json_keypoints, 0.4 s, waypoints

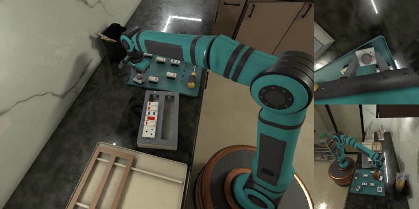R 661 -463 39, 0 0 -100, 88 -47 0, 49. Base. Camera 513 157 692, 6 -57 -82, -100 -6 -3
{"arm": {"points": [661.1, -462.9, 159.1, 630.7, -446.6, 39.1, 691.5, -479.0, 39.0]}, "base": [0.0, 0.0, 0.000]}

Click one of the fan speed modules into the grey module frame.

{"arm": {"points": [661.6, -464.1, 172.4, 635.3, -449.8, 52.5, 687.2, -477.6, 52.3]}, "base": [-0.1, -0.1, 0.000]}
